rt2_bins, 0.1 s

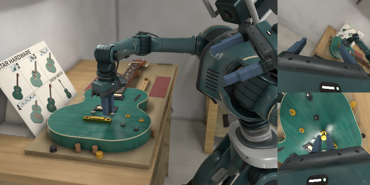R 474 -3 119, 0 0 -100, 57 82 0, 17. L 180 348 411, 89 -7 -46, 5 -97 24, 110. Base. Camera 357 994 616, 1 -92 -39, -100 -1 1

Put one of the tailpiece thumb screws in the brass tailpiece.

0 128 128 126 128 128 128 254 128 128 128 128 128 128 0 128 128 128
